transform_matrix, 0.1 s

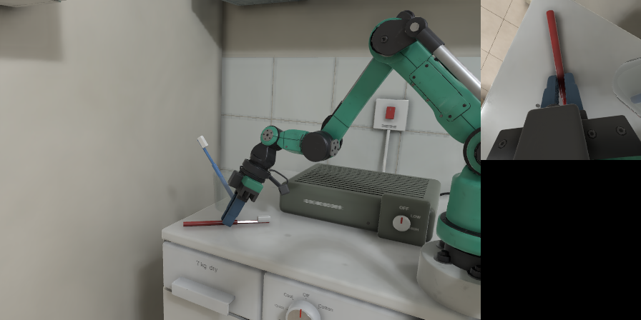R 412 -12 15, 36 30 -88, 64 -77 0, 9. Camera 54 575 287, 48 -85 -22, -87 -50 3
matrix: 0.678 0.639 0.364 0.412 0.564 -0.769 0.301 -0.012 0.472 0.001 -0.882 0.015; gripper: 0.009

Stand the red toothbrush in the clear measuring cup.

matrix: 0.669 0.652 0.356 0.411 0.584 -0.758 0.292 -0.014 0.460 0.012 -0.888 0.029; gripper: 0.000
